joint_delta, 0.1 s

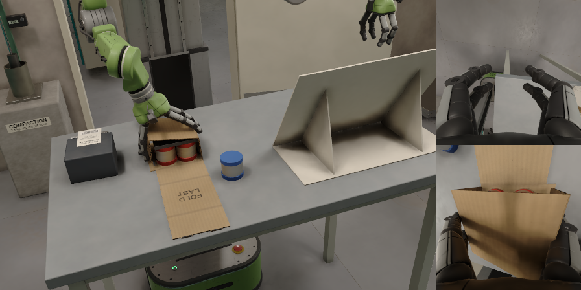R joints -5 -47 50 90 163 109 -116, 311 -97 43, 2 31 -95, -6 -95 -31, 126, tips 18 -83 142, 18 75 146, -18 86 142, -18 -83 142. L joints 85 5 51 49 131 132 -130, 118 676 140, 0 0 -100, 100 7 0, 57, tips 19 36 146, 18 -36 146, -18 -37 146, -18 37 146. Torso joints 844. Base. Camera 1331 -252 635, -82 23 -52, 31 95 -8

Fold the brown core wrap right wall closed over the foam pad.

R483504496495487493519500t500512505i500495502m500491505r500539511 L499500500500499501500499t500500500i500500500m500499500r500501500 B500500500
